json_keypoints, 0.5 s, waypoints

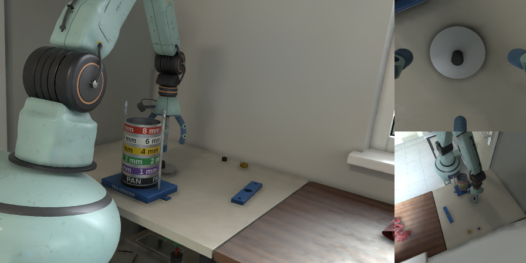R 416 46 845, 0 0 -100, 83 55 0, 116, tips 0 -66 147, 57 33 147, -57 33 147. Base. Camera -576 -576 1168, 87 44 -23, 47 -88 10
{"arm": {"points": [415.6, 46.1, 965.4, 358.7, 8.5, 845.4, 472.4, 83.8, 845.4], "thumb": [0.0, -66.2, 146.7], "index": [57.4, 33.2, 146.7], "middle": [-57.3, 33.1, 146.8]}, "base": [0.0, 0.0, 0.000]}

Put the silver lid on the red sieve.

{"arm": {"points": [414.3, 46.8, 937.1, 357.6, 9.6, 816.8, 472.7, 83.4, 817.4], "thumb": [0.0, -66.1, 146.8], "index": [57.3, 32.8, 145.9], "middle": [-57.7, 33.1, 146.9]}, "base": [-0.1, 0.0, 0.000]}
